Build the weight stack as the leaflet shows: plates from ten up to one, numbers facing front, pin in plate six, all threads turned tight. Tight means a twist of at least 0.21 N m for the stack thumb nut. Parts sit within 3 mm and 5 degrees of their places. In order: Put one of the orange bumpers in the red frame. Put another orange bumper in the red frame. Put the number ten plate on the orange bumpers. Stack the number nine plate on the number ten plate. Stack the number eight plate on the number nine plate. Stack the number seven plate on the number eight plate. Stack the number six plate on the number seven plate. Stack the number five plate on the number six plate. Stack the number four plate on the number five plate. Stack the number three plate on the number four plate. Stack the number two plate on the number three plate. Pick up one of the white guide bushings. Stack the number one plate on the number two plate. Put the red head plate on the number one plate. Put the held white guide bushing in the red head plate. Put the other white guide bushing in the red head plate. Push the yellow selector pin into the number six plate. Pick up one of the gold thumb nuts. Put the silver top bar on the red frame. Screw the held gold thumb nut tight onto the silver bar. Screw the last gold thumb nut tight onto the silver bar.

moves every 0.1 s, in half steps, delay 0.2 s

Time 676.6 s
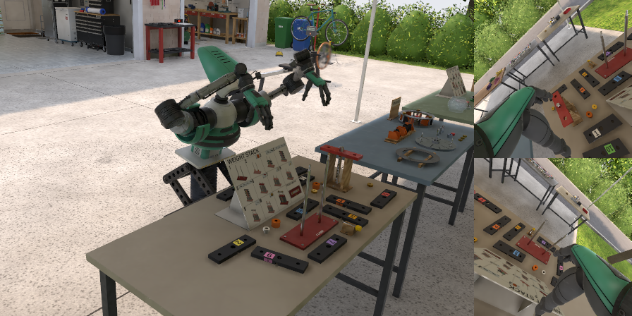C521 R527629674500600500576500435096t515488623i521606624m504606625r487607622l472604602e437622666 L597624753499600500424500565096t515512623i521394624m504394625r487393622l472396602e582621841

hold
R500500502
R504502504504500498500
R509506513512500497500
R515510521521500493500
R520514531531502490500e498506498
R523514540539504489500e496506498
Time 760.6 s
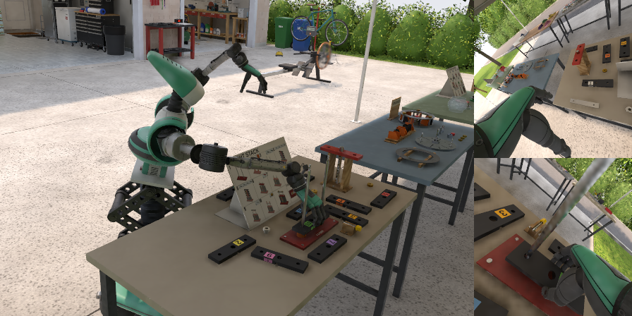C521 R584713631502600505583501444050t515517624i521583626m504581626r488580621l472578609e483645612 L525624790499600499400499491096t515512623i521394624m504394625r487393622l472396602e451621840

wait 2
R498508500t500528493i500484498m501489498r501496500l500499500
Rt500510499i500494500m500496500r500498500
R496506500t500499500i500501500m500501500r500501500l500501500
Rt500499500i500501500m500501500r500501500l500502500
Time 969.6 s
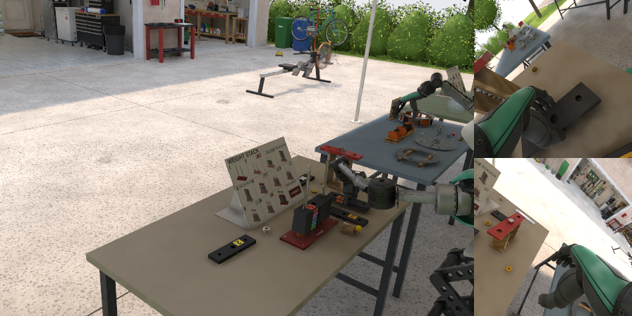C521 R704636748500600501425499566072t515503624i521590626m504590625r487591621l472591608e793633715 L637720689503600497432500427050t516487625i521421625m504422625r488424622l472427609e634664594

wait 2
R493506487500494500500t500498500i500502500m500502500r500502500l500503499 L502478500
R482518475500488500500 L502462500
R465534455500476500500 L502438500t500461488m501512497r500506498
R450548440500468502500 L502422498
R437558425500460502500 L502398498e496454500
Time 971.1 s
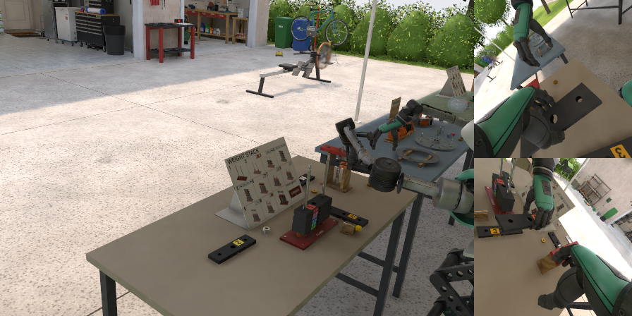C521 R673665714500600500400500505076t515501624i521592626m504592625r487593621l472594607e781638719 L633673685503600497441500419050t514487624i521421625m504422625r487423622l472427609e633645591

R426568417498454500500 L436416437500452500500e492460437
R426570417498454500500 L429426431500446500500t503461489r500506499
R426566415500456502500 L425430430500444502500
R428570415500456502500 L423438426500442502500
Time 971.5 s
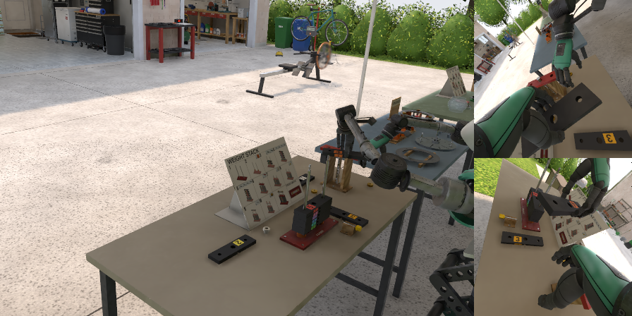C521 R656681695501600498405500469076t515501624i521592626m504592625r487593621l472594607e760644719 L618655673504600499474500403050t514487624i521421625m504422625r487423622l472427609e630635576

R426568415500454502500 L423440428500442500500
R426570417500454500500 L429442433500444500500e507472454
R428568417500456500500 L434446437500448500500e509472465
R433562423500458502500 L444452446500456502500e508478474
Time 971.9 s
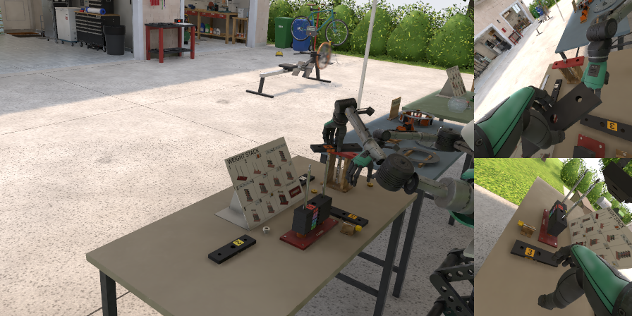C521 R642694680501600498418500443076t515501624i521592626m504592625r487593621l472594607e745650714 L604645660504600500509500400050t515487625i521421625m504422625r487423622l472427609e630632567

R443556430500462502500 L451460450500462502500e505482484
R456540449500472502500 L455462457500464502500e507484486
R472526466500482500500 L455464455500464502500e507484486
R487512485 L455470455498464502500
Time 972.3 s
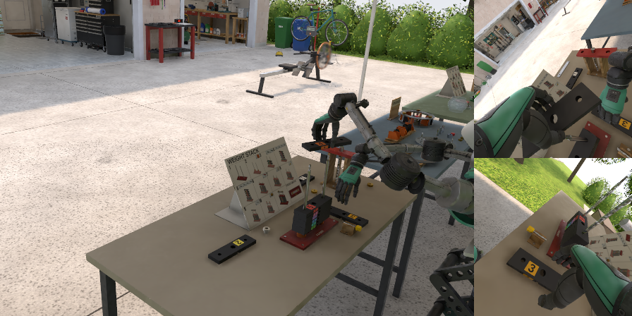C521 R629707664502600498437500422076t515501624i521592626m504592625r487593621l472594607e725658701 L592638649504600501539500408050t515487625i521421625m504422625r487423622l472427609e632628560

R498502494500498502500 L455476455500464502500
L457496457500464500500
L463510461500468500500
L476520474498480502500
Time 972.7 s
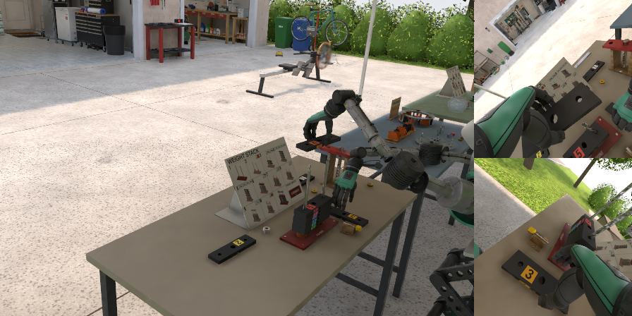C521 R626709661502600498441500419076t515501624i521592626m504592625r487593621l472594607e719661695 L582634640503600502561500421050t515487625i521421625m504422625r487423622l472427609e633626557

L489520487500490502500
L500510496
hold
hold
